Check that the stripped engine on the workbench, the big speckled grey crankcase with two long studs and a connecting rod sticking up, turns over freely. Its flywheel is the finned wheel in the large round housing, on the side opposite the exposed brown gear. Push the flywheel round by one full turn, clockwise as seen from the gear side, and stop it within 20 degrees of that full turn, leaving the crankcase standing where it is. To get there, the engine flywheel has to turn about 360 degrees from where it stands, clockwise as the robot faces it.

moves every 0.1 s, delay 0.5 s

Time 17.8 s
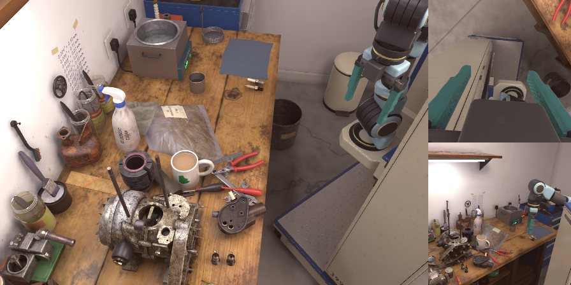C550 R583647392500600501443500582080e629626455

hold
R500498500
R500494500e500495500
R500489501e501489500
R501484501e502483501
R500480501e500480500
R500476500e498479499
R500474500e496480499
R500475501e497480499
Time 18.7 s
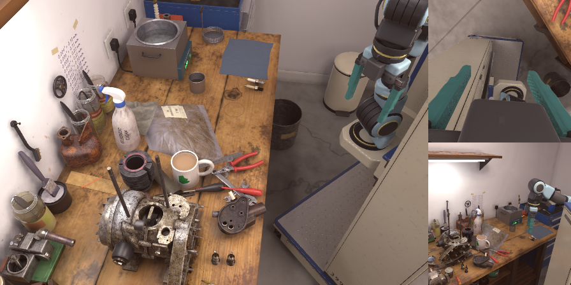C550 R583645392500600501443500582080e629625455

R500478501e499480500
R501481500e501479500
R500481500e501479500
R500478501e500479500
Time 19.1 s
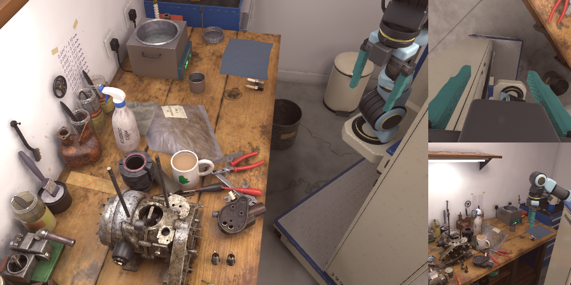C550 R583635392500600501443500582080e629617455

R500477501e500479500
R500478501e500479500
R501480500e501479500
R500480500e501480500
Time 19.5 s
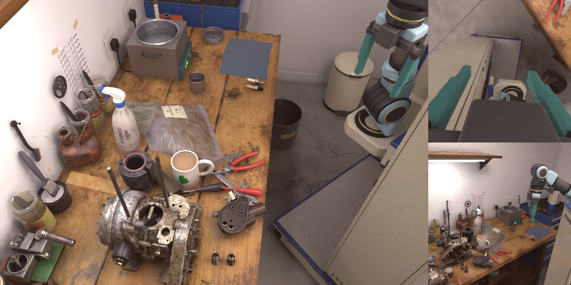C550 R583626392501600501443500582080e628608455

R500479501e500480500
R500479501e499480500
R500479501e500480500
R500480500e501480500
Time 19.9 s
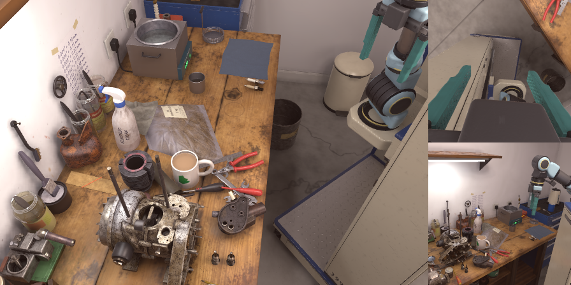C550 R583616392500600501443500582080e628599454

R501480500e501479501
R501479501e500479501
R500478501e500479500
R500480500e501479500
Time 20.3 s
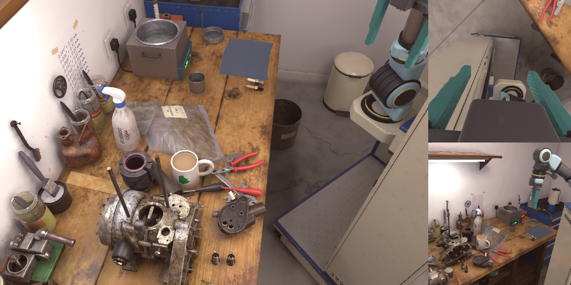C550 R583607392500600501443500582080e628590454

R500483500e503479501
R500487501e505481502
R500492501e503489501
R500497501
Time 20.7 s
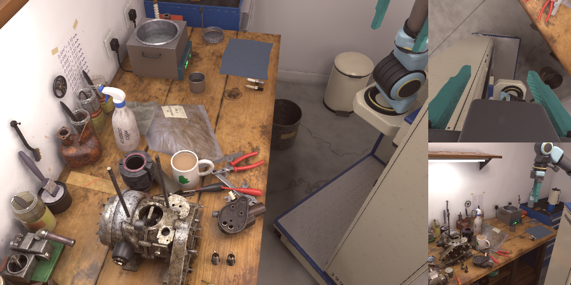C550 R583598392500600501443500582080e628581455

hold
hold
hold
R490505503500497502460
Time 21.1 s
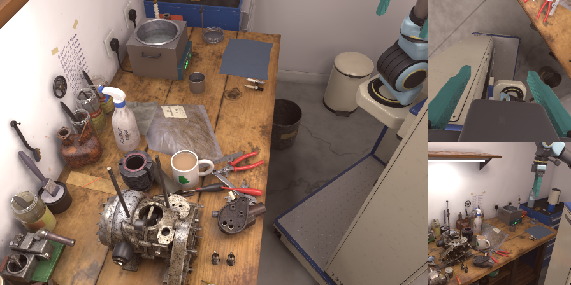C550 R583592392500600501443500582080e629572455

R478512506499493505460
R466520509498490507460
R458525510498487509460
R453527510498486511460
R452527509498486511460
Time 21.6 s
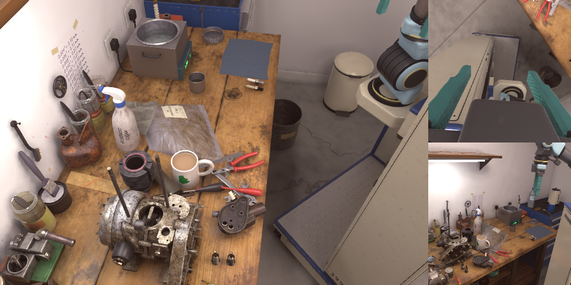C550 R583592392500600501443500582080e630571455

R451527507498485511460
R452527506498485511500
R452527505498486511500
R452528503498486511500
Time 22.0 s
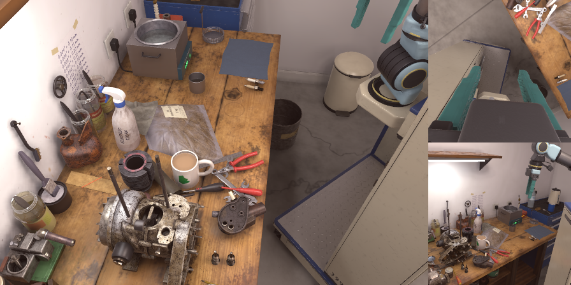C550 R569600396491600498432495573049e632571457

R451529502498485511500
R452528501498485511500
R453527500498486511500
R452528499497486511500
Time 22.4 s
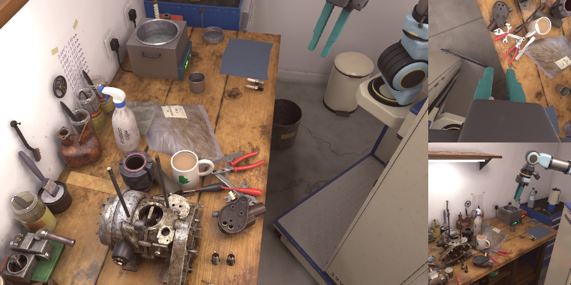C550 R548613399477597491419486556013e632571458

R452528498497485510500
R452528497498485510500
R453528495498486511500
R453528495497486511500e459514511
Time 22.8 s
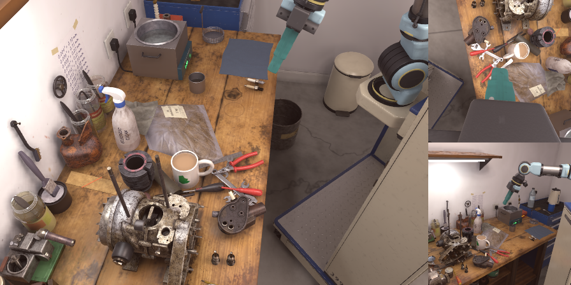C550 R527626400465592482411474538000e625571459

R453528494497485511500
R453528493498485511500
R454527490498486511500
R454528490497486510500
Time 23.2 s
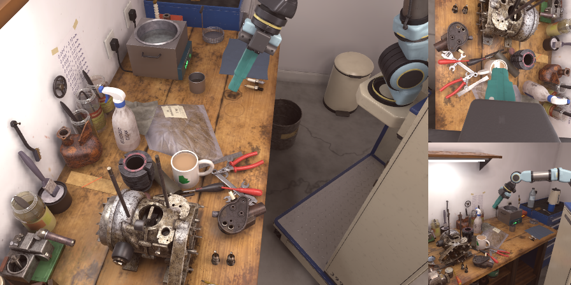C550 R506638400457586471410461519000e612574460

R455528489497485510500
R455528489497485511500
R456528486497486511500
R456527485498486510500
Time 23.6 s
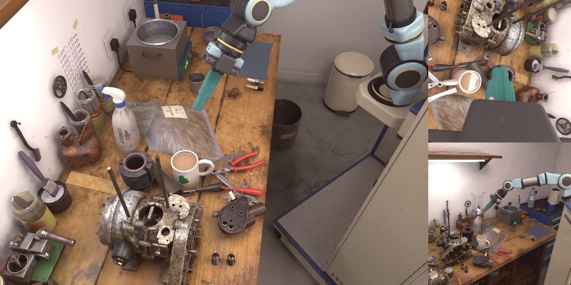C550 R486651397452577458415448501000e593582465

R458527482498486510500
R459527480497486510500
R464524478497487510500
R470521478498488509500
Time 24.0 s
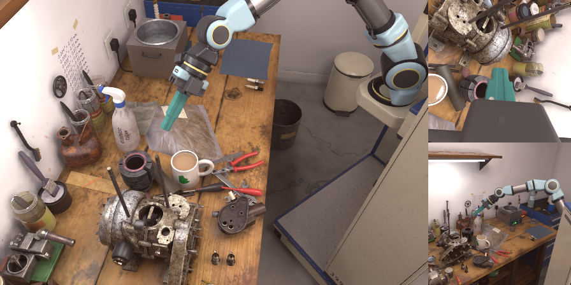C550 R466664393452568445425435484000e571598472

R478515481498491507500
R485511487499494505500
R493504494
R498500497
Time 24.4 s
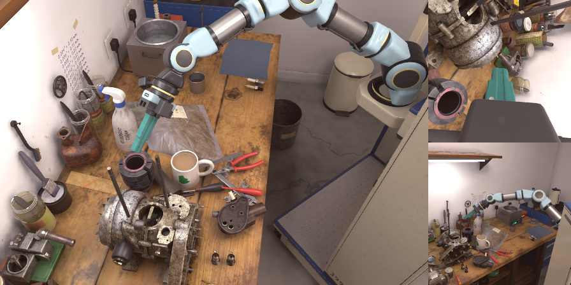C550 R447676385456560433441425472000e551624473

hold
hold
hold
hold
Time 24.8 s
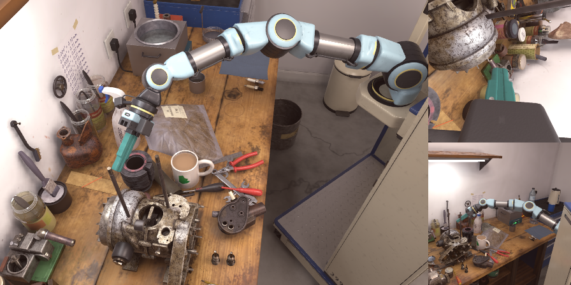C550 R436683377460554426454418466000e542645463

hold
R502498501
hold
hold
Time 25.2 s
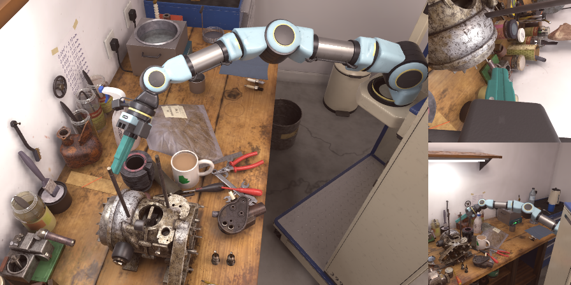C550 R435684376460553425454418466000e542647461

hold
R498501496498503498500
R495505491496507495500
R493508488495511492500
R491509487495513491500
R492509485494513491500
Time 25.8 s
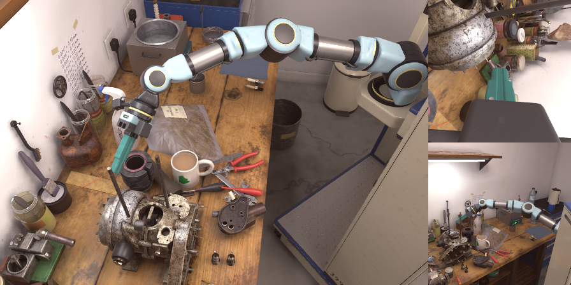C550 R435684376460553425454418466000e542646462

R493510485494513491500
R494509486494514490500
R495509485494513491500
R497510483496509494500
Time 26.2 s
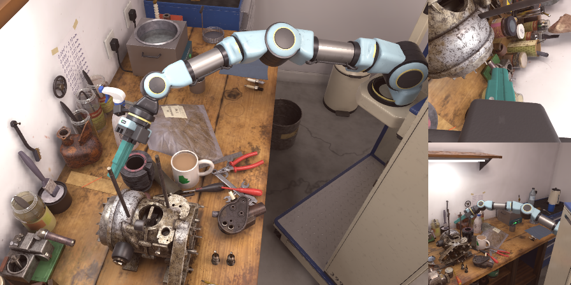C550 R433686373457553427445420475000e542648458

R498511484498506496500
R499512490
R500513499
R502510508502499499500
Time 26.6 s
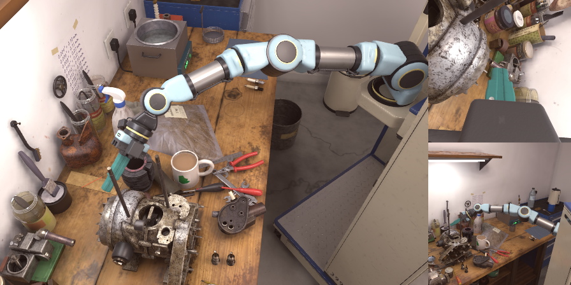C550 R430691367450553432431428494000e542651449

R503506516505498498500
R504511520508497498500
R505515522510497498500
R505519522510496497500
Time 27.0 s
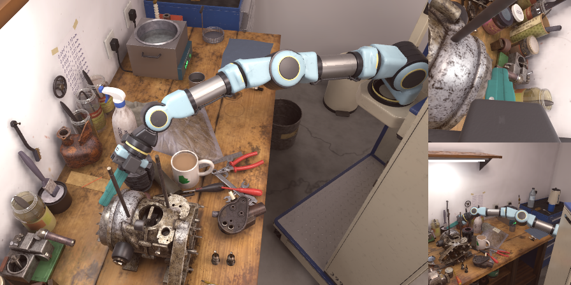C550 R428696361447554434426433504000e543656441

R504522519510496497500
R503520513508496498500
R503516508506497498500
R503506508
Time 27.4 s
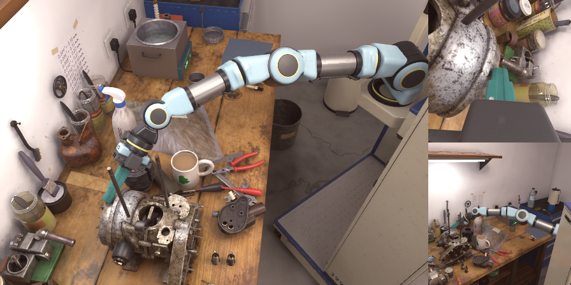C550 R429699366450559437425434499000e543654444

R502494508500500501500
R500479502496502502500
R499472489492503502500
R497471478490504503500
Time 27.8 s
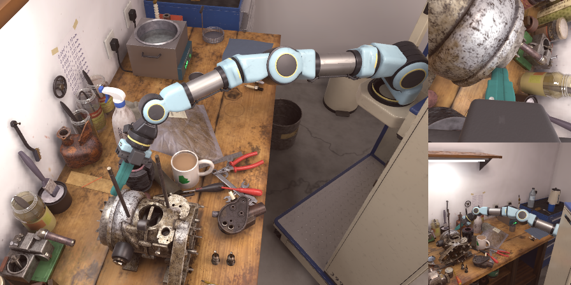C550 R431707375456569443422438486000e542656445

R496477473490504503500
R495484468490504503500
R495493468491503503500
R497504480495502502500
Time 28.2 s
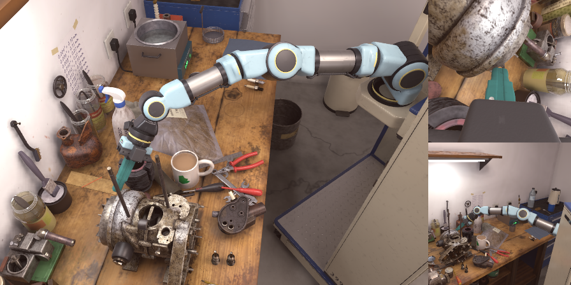C550 R431705377456569443422438486000e542652448

R499510496
R502509508502499499500
R503506516505498499500
R504510520507497498500
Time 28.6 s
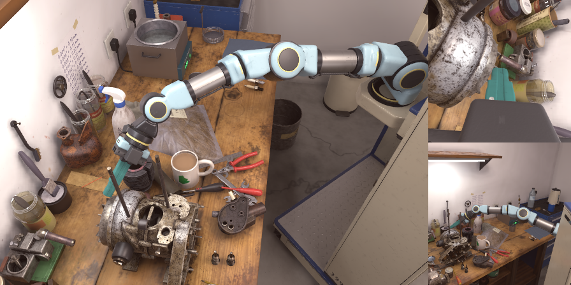C550 R429695366449558436425434500000e543652444

R505514523509497497500
R505519522510496497500
R505520519510496497500
R504520514508496498500
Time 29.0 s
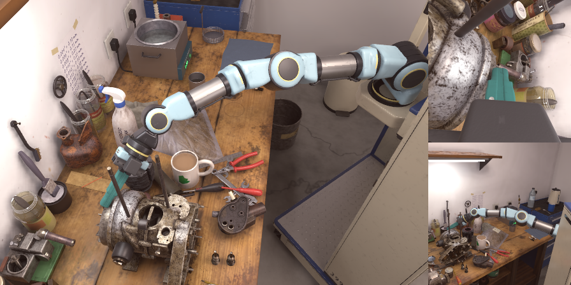C550 R428698362448555435425434503000e543656442

R503516508506497498500
R503506509
R503495508500500500500
R500480501496502502500
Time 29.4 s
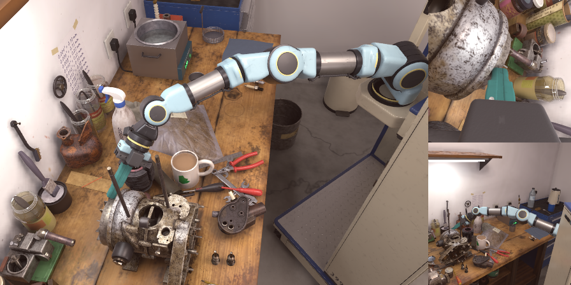C550 R430703371453564440423436492000e542654445

R498472489492503503500
R497471479491504503500
R496477474491504502500
R496484467490504503500
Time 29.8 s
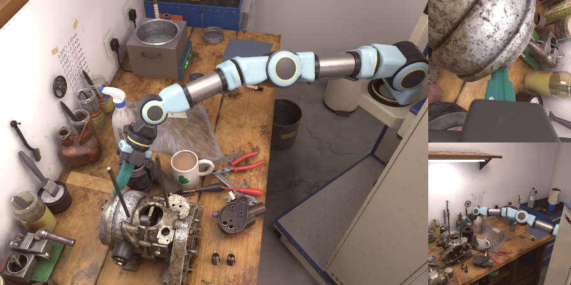C550 R431709377457571444422440483000e542656445

R495492469490504503500
R497497480494502502500
hold
hold
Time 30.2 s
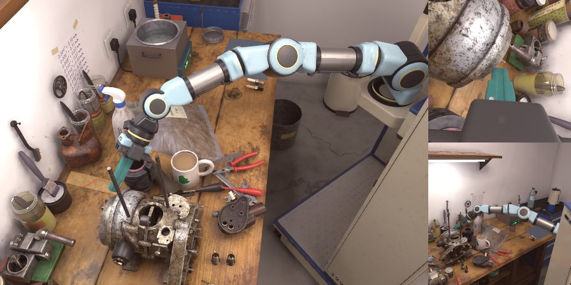C550 R430699373452564440424436493000e543650448

R501499501
R501500500
R500505500
R501511501
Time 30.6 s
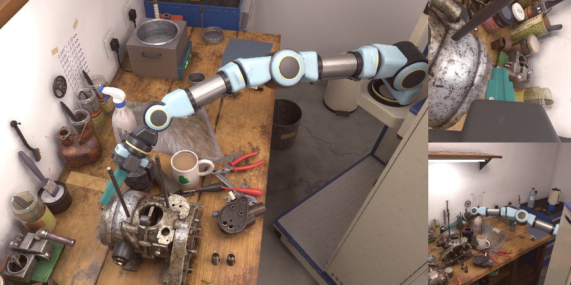C550 R428695361447554435426433504000e543655441

R502510508502499499500
R503505516505498499500
R504510521508497498500
R504514523509497497500
R504518522510497497500
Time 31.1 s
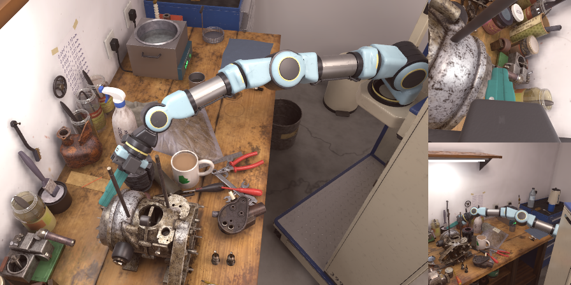C550 R428696360447554434426433505000e543656440

R504521519510496497500
R503521513508496498500
R502517508506497499500
R502507508504499499500
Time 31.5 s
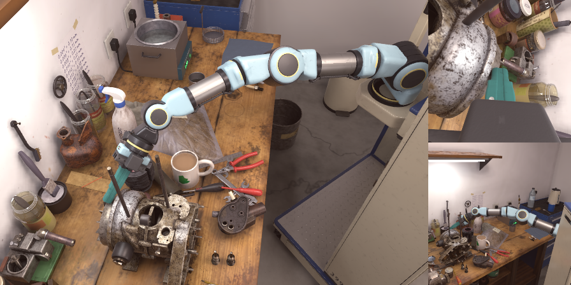C550 R429699366450559437425434498000e543654444

R502495508501501500500
R500481501496502502500
R498473490492503503500
R497473478490504503500
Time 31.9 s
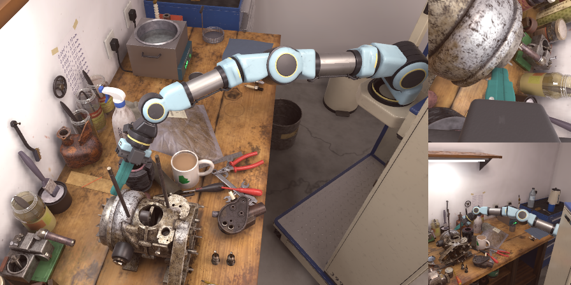C550 R431706375456568442422438486000e542655445

R496477473490504503500
R495485469491504503500
R495493469491504502500
R497504480494502501500
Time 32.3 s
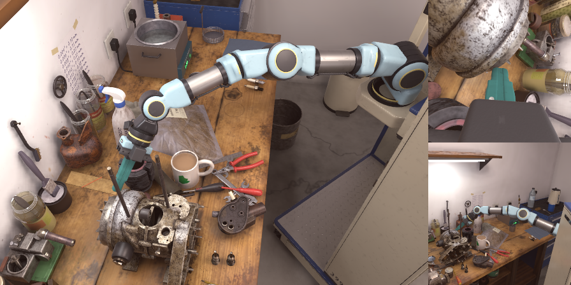C550 R431705377456569443423438486000e542652448

R499510495
R502509507502499500500
R504507515505498499500
R505512521508497498500
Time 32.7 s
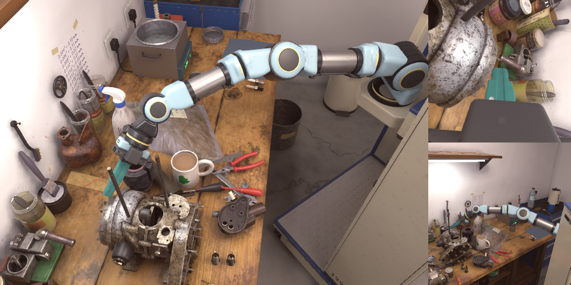C550 R429695366449558436425434500000e543652444

R505516522509496497500
R505520522510496497500
R505521519510496497500
R504519513508496497500
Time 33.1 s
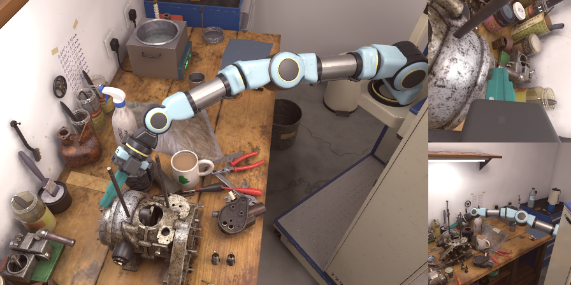C550 R428698362448555435426433504000e543656441

R503516509506497498500
R503506509
R503494509
R500480502496502502500
